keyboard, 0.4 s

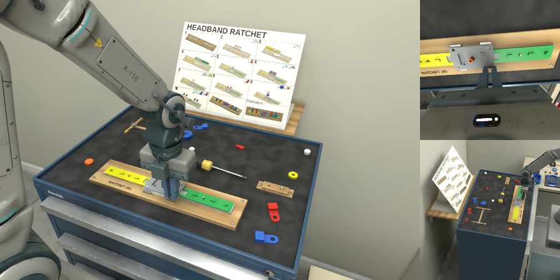R -89 498 506, 1 100 0, 93 0 -38, 7. Base. Camera 538, 0 57 82, 100 0 0

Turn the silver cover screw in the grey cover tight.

> a1 w1 e15 x7
